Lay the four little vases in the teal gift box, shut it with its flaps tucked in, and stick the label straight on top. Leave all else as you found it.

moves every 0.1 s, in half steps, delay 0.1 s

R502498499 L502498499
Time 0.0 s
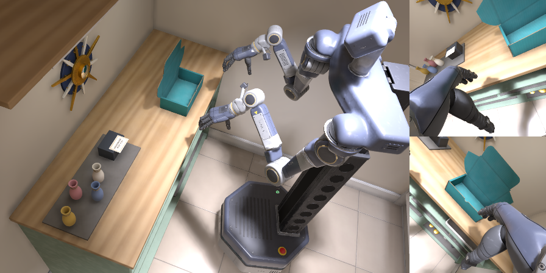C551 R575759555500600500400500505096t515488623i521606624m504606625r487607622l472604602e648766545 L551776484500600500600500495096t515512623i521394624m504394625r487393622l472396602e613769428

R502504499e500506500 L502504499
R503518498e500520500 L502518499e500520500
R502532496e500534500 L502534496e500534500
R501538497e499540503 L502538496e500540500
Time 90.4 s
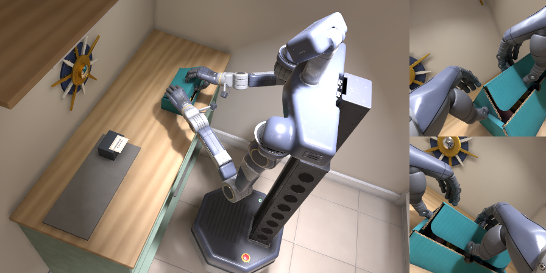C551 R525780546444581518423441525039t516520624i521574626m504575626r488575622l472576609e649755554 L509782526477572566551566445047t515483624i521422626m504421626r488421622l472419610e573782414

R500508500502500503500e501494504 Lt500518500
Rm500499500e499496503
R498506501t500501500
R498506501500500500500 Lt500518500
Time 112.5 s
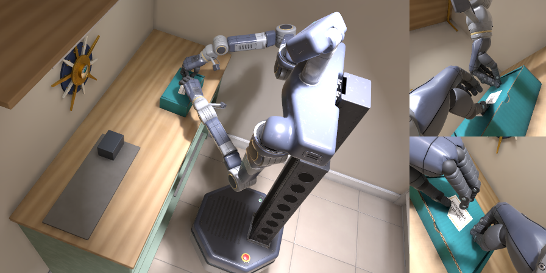C551 R521787564494600507402495482000t512543622i522547625m504552624r488551622l472553610e624723581 L520782543462568563522573435019t515471624i520436625m504436625r488435622l472433609e578780425

Ri499496498 L497502499497472492500e564484544
Rt504514495 L497502499496470491500
Ri499495498 L496500501496466491500e586458567
L497504499496466491500
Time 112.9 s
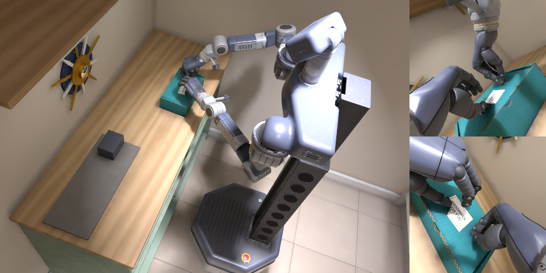C551 R521787564494600507402495482000t512544622i521547624m504552624r488551622l472553610e624723581 L519782543454572553540569440020t515471624i520436625m504436625r488435622l472433609e593777434

Rt504514495 L498506497496468491500
L502508496495474489500e576414577
Rt505515495i498494497 L504508499494480492500e537444547
R501502497 L498502497496476493500e507474524
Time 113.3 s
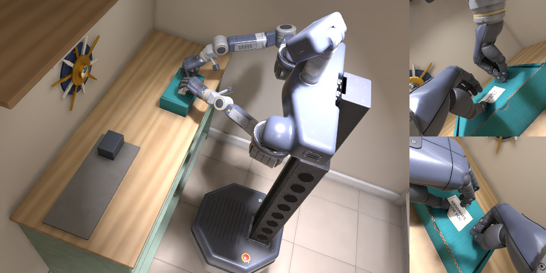C551 R521787564494600507402495482000t512544623i522548625m504552625r488551622l472553610e624723581 L519784543450577540558564449020t515471624i520436625m504436625r488435622l472433609e612761451

L495498496496470491500
L495498496496468491500
L495500496496468491500
Ri500493497 L498498497497472492500
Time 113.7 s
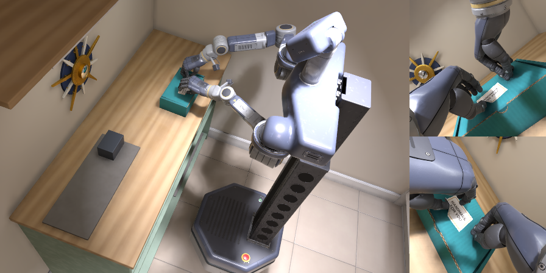C551 R521787564494600507402495482000t511544623i520548625m504552625r488551622l472553610e624723581 L519785543449581527572558462019t515471624i520436625m504436625r488435622l472433609e612757455

L499500498498478494500
L499500498499486496500
Rt505513495i499495497
Rt504511496i499496498m501497499
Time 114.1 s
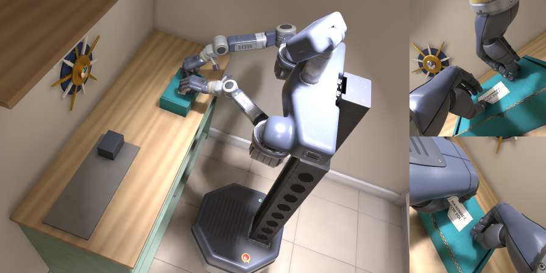C551 R521787564494600507402495482000t512545623i521547625m504552625r488551622l472553610e624723581 L518785542449584518579554472019t515471624i520436625m504436625r488435622l472433609e609755459

Rt505513495i499495497
hold
Rm500497498
hold
L502502499
Rt505514495i499494497m500496498 Lt499500500
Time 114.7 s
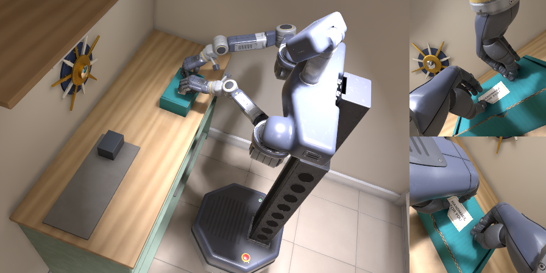C551 R521787564494600507402495482000t512545623i521547625m504553625r488551622l472553610e624723581 L518785542449584518579554472019t515470624i520436625m504436625r488435622l472433609e609755459

Lt499501500
Rt505513495i499495497
hold
Lt500502501
Rt505515494i500493497
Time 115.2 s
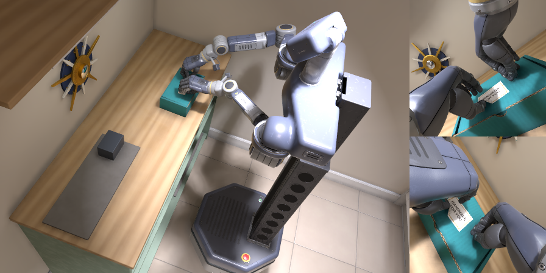C551 R521787564494600507402495482000t511545623i520548625m504553625r488551622l472553610e624723581 L518785542449584518579554472018t515470624i520436625m504436625r488435622l472433609e609755459

Rt505510496i500496498m501497499 Lt500498500i501503500m500503500r500505500l500504500
Rt503500500i501501500m501500500 L501502494498500497500t500496500i501504500m500504500r500506500l500505500
Ri500502501 L503502493497500492500t500496500m500504500r500506500l500505500
Rt503507498i500498499m500498499 L503502493497500492500t500497500i500504500m500504500r500506499l500505500
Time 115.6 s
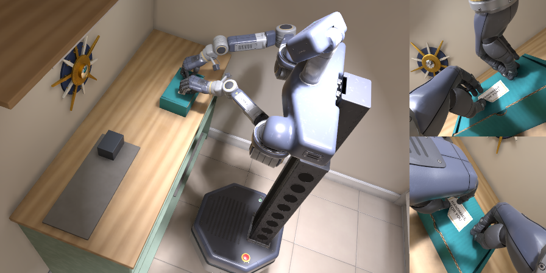C551 R521787564494600507402495482000t512544623i521548625m504553625r488551622l472553610e624723581 L518785542451585517580552471012t515466624i521439625m504439625r488440622l472437609e610754460

Rt504514495i499494497m500496498 L506500494497500492500t500497500i500504500m500504500r500506500l500505500
Rt505516494i498492496m500495498 L506500494497500492500t500497500i500504500m500504500r500506500l500505500
L504500495497500492500t500497500i500504500m500504500r500505500l500505500
Lt499497500i500504500m500504500l500505500
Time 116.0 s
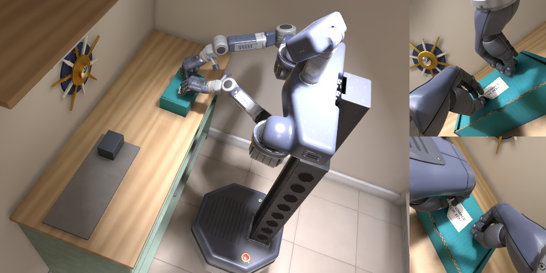C551 R521787564494600506402495482000t512546623i521549625m504554625r488551622l472553610e624723581 L519786541456588516583547470003t516462624i521444625m504444625r488447622l472443609e611751461

Rt505513495 L501498497t499497500i500504500m500504500
Lt500497500i500504500m500504500
Lt500496500i499500500
Rt505510497i500494498m500496498 Lt500495498i499503498m500500499r500503500l501503500
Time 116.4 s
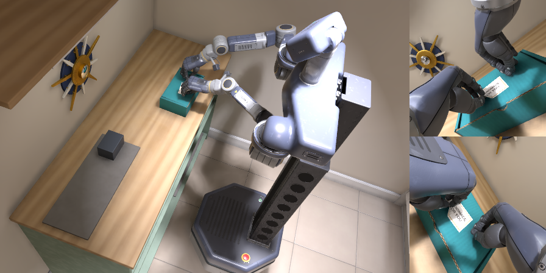C551 R521787564494600506402495482000t511546623i520549625m504554625r488551622l472553610e624723581 L520786541457589515584545470000t515461625i522447626m504448625r488449622l472447609e612750462

Rt503500500i501499500m500499500 Lt501488495i499506497m500501498
Rt503499500i501500500 L499500498t501484493i499510496m500503498
Le502492506
Lt501487495
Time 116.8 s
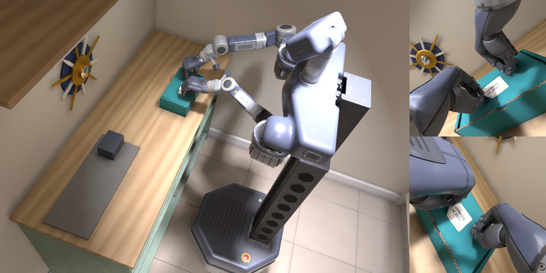C551 R521787564493600506402495482000t512544623i522549625m504554626r488551622l472553610e624723581 L519786541457589515584545470000t515458623i521447625m504448625r488452622l473450609e612750462

Rm500499499 Lm500504498
Rt502501499 L501498497
Ri501500500
hold
Rt502500500m500499500 L501496497
Rm500498500
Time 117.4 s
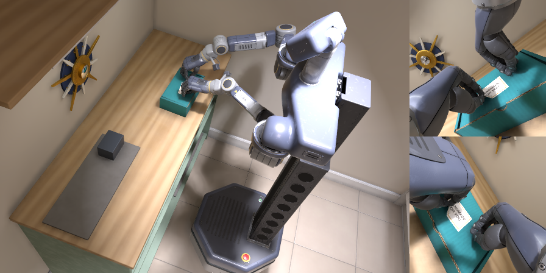C551 R520787564493600507402495483000t512544622i522550625m504554625r488551622l472553610e624723581 L519786541457589515584545470000t515458624i520447625m504448625r488452622l473450609e612749462

hold
hold
L502496496
R504506495 L502494496501500502500
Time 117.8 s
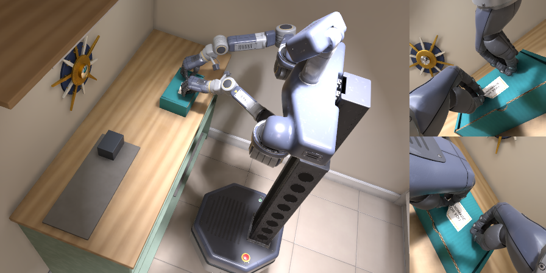C551 R520787564493600507402495483000t512543623i523549625m504553626r488551622l472553610e624723581 L519786541457589515584545470000t515458624i520447625m504448624r488452622l473450609e612749462

R504508495 L502492496502500506500
L503488498501500509500
L504486499501500509500t500486494
R503508498 L504486499504500509500
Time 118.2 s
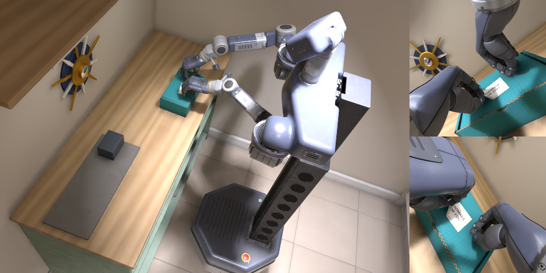C551 R520787564493600506402494482000t512543623i523549625m504552625r488551622l472553610e624723581 L520785541454587516582549470000t516459624i520448625m504449624r488452622l473450609e612751461

Rt502501500 L506484501504500509500
L506484501501500509500
L506484501501500509500t500483493i500507497m500502499
R501498497500500500500i500502501 L501498494501500497500i500506498
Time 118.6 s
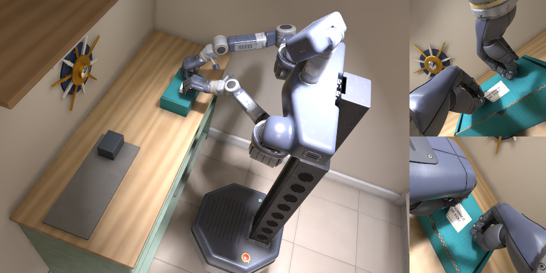C551 R520787564493600506402494482000t512543623i522548624m504552625r488551622l472553610e624723581 L520784541448584517579555471000t515461624i520449624m504449624r488452622l473450609e611754459

Lt499482493i500504498
L502498496
Lt501485494i500506497m501504498
Lt501487495m501505498
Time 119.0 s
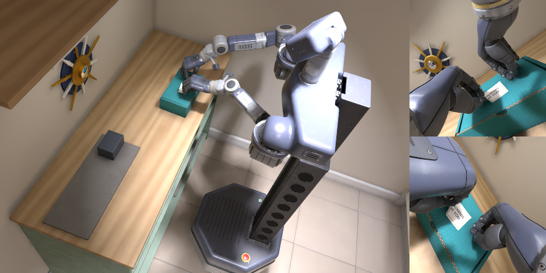C551 R520786564493600506402494482000t513543623i522550625m504552625r488551622l472553610e624723581 L520783541450585517580553471000t514458623i521449624m504447625r488452622l473450609e612753459

hold
R501502497 Lt501483493i499506498m500507497
R502506496 Lt502482492m500508496
L502496499499500503500
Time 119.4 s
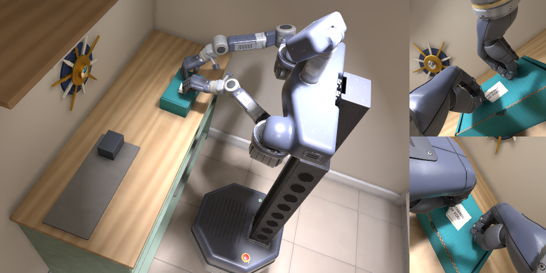C551 R520787564493600506402494482000t513543623i522550625m504552625r488551622l472553610e624723581 L520783541450585517580553471000t514457623i521451624m504447626r488452622l473450609e612753459

R503506498 L503492501502500506500t504481492
L503492501502500506500i499509496m501507496r500501500
L506490501501500509500l500501500
L504490502501500509500
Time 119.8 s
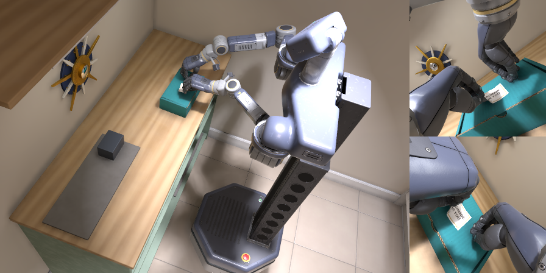C551 R520787564493600506402494483000t512543623i522549625m504552625r488551622l472553610e624723581 L520782542446583518577556471000t513456623i521450624m503446626r488452622l473450609e611754458

L504490502503500508500
L504490502503500508500
L504492502501500509500
L501492502501498509500
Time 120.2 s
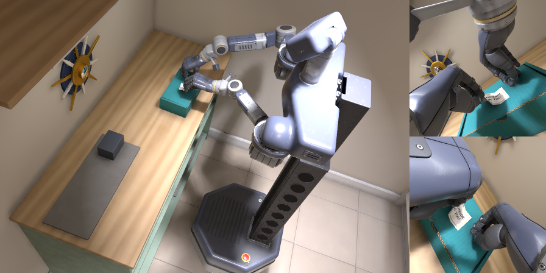C551 R520787564493600506402494483000t512543623i522549625m504552625r488551622l472553610e624723581 L521780543441579519574562472000t512455623i521450624m503446626r488453622l473451609e610757457

L501492502503498508500
L503490501503500508500
L503488501501500509500
L503486501501500509500
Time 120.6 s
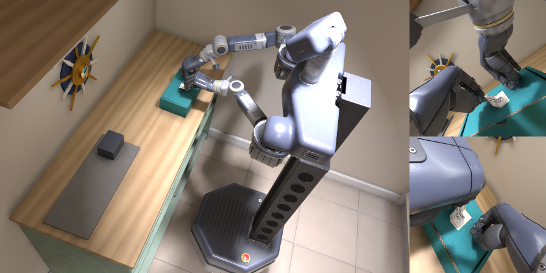C551 R520787564493600506402494483000t512543623i522549625m504552625r488551622l472553610e624723581 L521778544437575520570566473000t512455623i521450624m503446626r488453622l473451609e609758456

L504488502502500506500t505485494m501507497
L504490502503500508500t504492497i500506498m501504498
L504490502501500509500t504496499i500504499m501503499
L504490502501500509500
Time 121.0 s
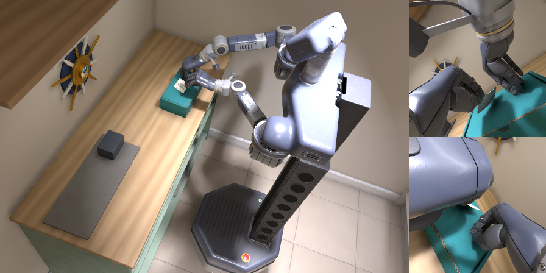C551 R520787564493600506402494483000t512543623i522549625m504552625r488551622l472553610e624723581 L521776544432570521566571474000t513454623i521449625m504448625r488453622l473451609e608760455

Lt503495498
L502498499t503494498i499505498m500503499
hold
hold
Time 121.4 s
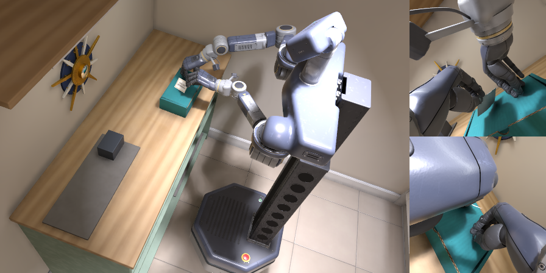C551 R520787564493600506402494483000t512543623i522549625m504552625r488551622l472553610e624723581 L522775545430568521563573474000t513456623i521449625m504448625r488453622l473451609e607760455

R502504499 L501496497
R502498499 L499492496498504501500
R504490502 L499484496497510502500e512500492
R507472510500508500500 L499476491496518505500
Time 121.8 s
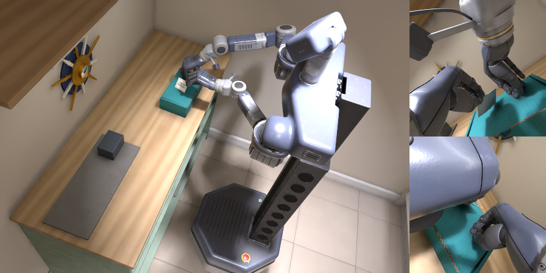C551 R520787564493600506402494482000t513543623i522550626m504552625r488551622l472553610e624723581 L521774545430568522562573472000t513456623i521449625m504448625r488453622l473451609e607760455

R511458519500516500500 L499468488493524507500
R515456529502524499500 L498472489491528508500e505518475
R516460535502530499500 L497484492491530508500e495522475
R513472530500526500500t501502499 L496492493490532507500e495516479
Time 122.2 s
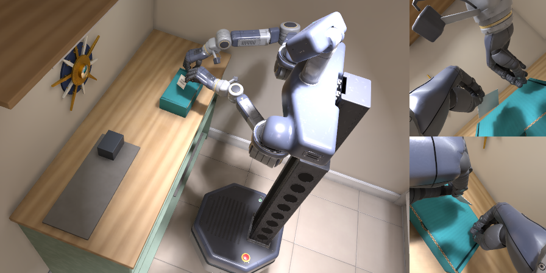C551 R523778570495600507400495497000t513543623i522550626m504552625r488551622l472553610e627719581 L521768544432566531552574457000t513456623i521449625m504448625r488453622l473451609e610763450

R508482519500518500500 L497496495490530507500e499506488
R503490508 L498498497493526507500e501504494
R503496501 L495496496494522506500
Ri499499499 L491492494496520508500
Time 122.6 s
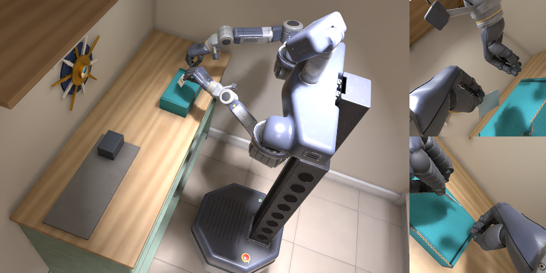C551 R524775574496600507400495508000t513543622i523550626m504552625r488551622l472553610e629717581 L520767544436565541537573443000t513456623i521449625m504448625r488453622l473451609e610765447

R501498497t502502500 L492494496494524509500
L498500497490530507500
Ri500499500 L501504497489532505500t503492497i499505498m500503498
L502504499490532507500t503489496i499507498m500504498
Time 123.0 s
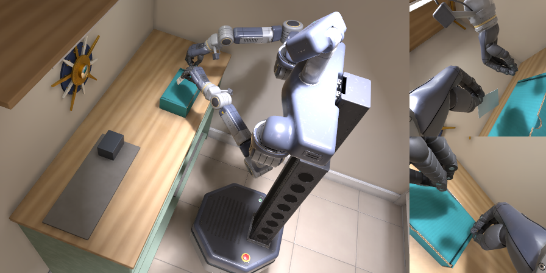C551 R524775574496600508400495508000t513543623i522551625m504553625r488551622l472553610e629717581 L519766544441564549521571432000t513456623i521449625m504448625r488453622l473451609e594775438

L503502501491532508500t504487495i499508497
L503498501491532508500t504485494i499509496m501505498
L500498500490532507500t505483493i499510496
L498500501490532507500t505483492i499510495m501506497
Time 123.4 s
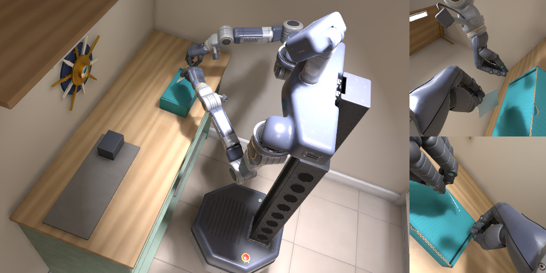C551 R524775574495600508400495508000t513543623i522551626m504553626r488551622l472553610e630717581 L519767544450565557500565424000t513455623i521450625m504448626r488453622l473451609e579778432

L498498501493532507500t505482491i499511495
L499498503493532507500m500507496
L499500503490532507500t505482492
L499498503491530508500
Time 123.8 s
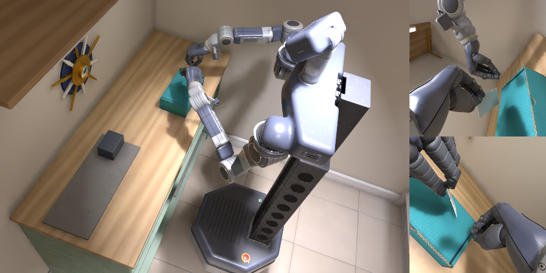C551 R524775574496600508400495508000t513543623i522551626m504553626r488551622l472553610e630717581 L518768545461567563478559423000t513454622i522450625m503448625r488453622l473451609e569777432

L501500502491530508500
L501500502492528506500
L499498503495522503500
L500498500498514504500
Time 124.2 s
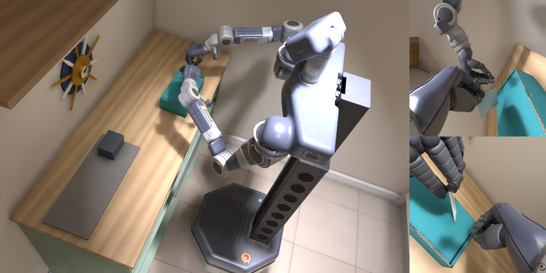C551 R524775574496600508400495508000t513543623i522551626m504553626r488551622l472553610e630717581 L519768546471569566458553426000t512453622i522450625m503448625r488453622l473451609e562774436

hold
hold
L503498498500500500500
hold
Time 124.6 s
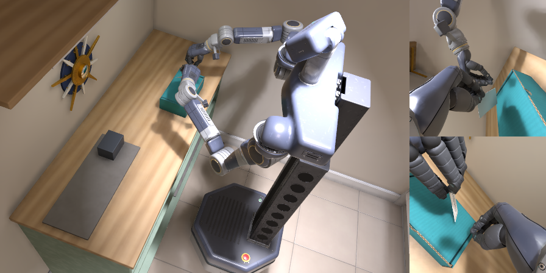C551 R524775574496600508400495508000t513543623i522551626m504553626r488551622l472553610e630717581 L519768547473570566454551427000t513453622i522450625m503449625r488453622l473451609e560773437

L502500499
L502500499
hold
hold
